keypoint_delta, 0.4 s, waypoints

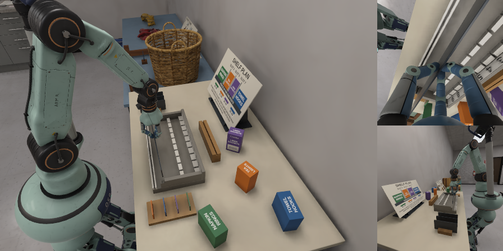R -175 695 726, 0 100 0, 97 0 23, 0, tips 0 -9 146, 6 5 144, -4 5 145. Base. Camera 821, -2 66 75, 100 3 0

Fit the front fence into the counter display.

R504562503472499496516501504t500523486i476485480m525483477
